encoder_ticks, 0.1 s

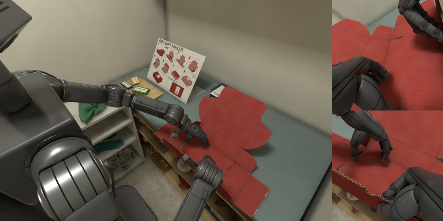R joints -8 32 3 118 47 -74 18, 421 -245 826, -13 37 -92, 99 6 -12, 0, tips 13 27 103, 17 36 103, 2 38 103, -11 38 102, -23 40 92. L joints 55 2 -79 74 41 -52 22, 506 -159 816, 1 -2 -100, -62 78 -2, 59, tips 12 -4 104, 17 -76 106, 4 -76 105, -10 -77 102, -23 -78 91. Torso joints 730. Base. Camera 124 -425 1488, 45 55 -70, 74 -67 -6
1962,2409,2085,3396,2579,1205,2251,0,13,27,103,17,36,103,2,38,103,-11,38,102,-23,40,92,2676,2070,1147,2884,2514,1459,2300,59,12,-4,104,17,-76,106,4,-76,105,-10,-77,102,-23,-78,91,730,0,0,2048

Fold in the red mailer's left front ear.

1960,2408,2084,3395,2577,1206,2250,0,17,60,87,14,17,91,5,32,99,-10,35,100,-23,41,92,2672,2143,1187,3059,2433,1371,2435,61,12,-3,104,18,-76,106,4,-76,106,-10,-77,102,-24,-78,91,730,0,0,2048
